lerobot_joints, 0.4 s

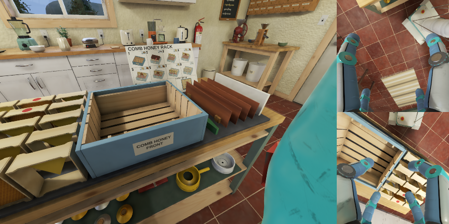R joints 101 48 -68 100 110 -99 21, 413 -122 424, 0 0 -100, 58 82 0, 76, tips 0 -48 123, 41 0 123, 0 41 123, -41 0 123. L joints 76 89 -39 122 -62 109 -32, 324 342 447, 0 0 -100, 0 -100 0, 126, tips 0 73 123, 73 0 123, 0 -73 123, -73 0 123. Torso joints 526. Base. Head -46 34. Camera 138 -63 358, 57 -59 -56, -72 -70 0
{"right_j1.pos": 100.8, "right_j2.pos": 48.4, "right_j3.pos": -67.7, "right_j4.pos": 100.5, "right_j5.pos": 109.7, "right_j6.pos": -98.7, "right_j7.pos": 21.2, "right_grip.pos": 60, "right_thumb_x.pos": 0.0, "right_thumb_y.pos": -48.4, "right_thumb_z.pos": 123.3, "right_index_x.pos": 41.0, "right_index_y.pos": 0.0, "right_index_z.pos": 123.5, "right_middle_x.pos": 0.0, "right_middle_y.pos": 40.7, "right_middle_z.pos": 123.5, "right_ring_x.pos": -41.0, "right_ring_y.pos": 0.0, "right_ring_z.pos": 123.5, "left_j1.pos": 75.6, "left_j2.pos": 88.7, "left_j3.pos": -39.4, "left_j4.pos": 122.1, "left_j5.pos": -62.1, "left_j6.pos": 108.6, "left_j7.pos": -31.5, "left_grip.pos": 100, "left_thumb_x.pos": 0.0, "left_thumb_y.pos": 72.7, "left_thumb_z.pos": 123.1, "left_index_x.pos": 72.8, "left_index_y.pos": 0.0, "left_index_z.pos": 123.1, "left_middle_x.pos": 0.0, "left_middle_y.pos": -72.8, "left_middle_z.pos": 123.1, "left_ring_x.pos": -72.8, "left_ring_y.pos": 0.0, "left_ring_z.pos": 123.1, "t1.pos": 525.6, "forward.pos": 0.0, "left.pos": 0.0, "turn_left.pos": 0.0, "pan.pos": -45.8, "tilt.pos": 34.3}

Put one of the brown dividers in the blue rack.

{"right_j1.pos": 95.2, "right_j2.pos": 59.2, "right_j3.pos": -69.0, "right_j4.pos": 108.7, "right_j5.pos": 107.7, "right_j6.pos": -95.5, "right_j7.pos": 33.5, "right_grip.pos": 33, "right_thumb_x.pos": 0.0, "right_thumb_y.pos": -31.3, "right_thumb_z.pos": 123.3, "right_index_x.pos": 21.1, "right_index_y.pos": 0.0, "right_index_z.pos": 123.5, "right_middle_x.pos": 0.0, "right_middle_y.pos": 20.8, "right_middle_z.pos": 123.5, "right_ring_x.pos": -21.1, "right_ring_y.pos": 0.0, "right_ring_z.pos": 123.5, "left_j1.pos": 75.5, "left_j2.pos": 88.7, "left_j3.pos": -39.4, "left_j4.pos": 122.1, "left_j5.pos": -62.1, "left_j6.pos": 108.5, "left_j7.pos": -31.5, "left_grip.pos": 100, "left_thumb_x.pos": 0.0, "left_thumb_y.pos": 72.7, "left_thumb_z.pos": 123.1, "left_index_x.pos": 72.8, "left_index_y.pos": 0.0, "left_index_z.pos": 123.1, "left_middle_x.pos": 0.0, "left_middle_y.pos": -72.8, "left_middle_z.pos": 123.1, "left_ring_x.pos": -72.8, "left_ring_y.pos": 0.0, "left_ring_z.pos": 123.1, "t1.pos": 525.6, "forward.pos": 0.0, "left.pos": 0.0, "turn_left.pos": 0.0, "pan.pos": -45.8, "tilt.pos": 34.3}
